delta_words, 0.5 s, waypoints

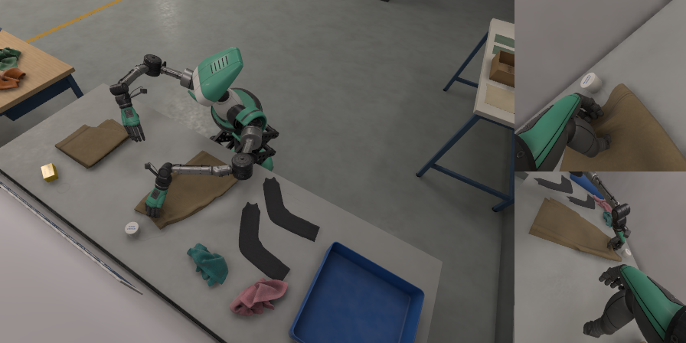R -551 1020 930, 0 100 -1, 43 -1 -90, 83, tips 15 -2 124, 21 96 125, 4 96 125, -13 97 122, -27 93 108. L -417 1142 566, -1 100 -2, 52 2 86, 39, tips 16 -25 124, 21 -78 126, 4 -80 125, -13 -78 122, -28 -80 109. Base. Camera 1161, 4 82 57, 100 -5 0

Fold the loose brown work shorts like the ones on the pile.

R right 0 open 1t500500500i500501500m500500500r500500500l499504498 L right 2 down 2 away 2 tipaway 0 close 16t500494499i500510499m500510500r500511500l500511500 B500500500
